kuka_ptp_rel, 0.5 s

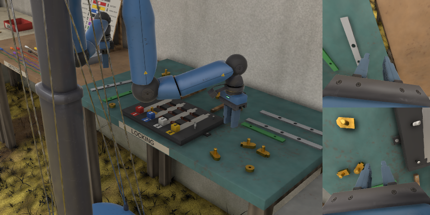R joints 35 -5 113 1 -109 -24, 345 -396 80, 1 1 -100, 19 98 1, 28. L joints 34 -2 113 0 -111 -65, 357 400 91, 0 0 -100, 52 85 0, 37. Torso joints 787. Base. Camera -714 -1145 769, 61 65 -44, 73 -69 0

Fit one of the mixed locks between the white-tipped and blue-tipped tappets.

R: PTP_REL {A1 7.07, A2 7.56, A3 -11.58, A4 -0.41, A5 4.12, A6 15.32}
L: PTP_REL {A1 0.28, A2 -0.07, A3 0.08, A4 0.10, A5 0.02, A6 -0.25}
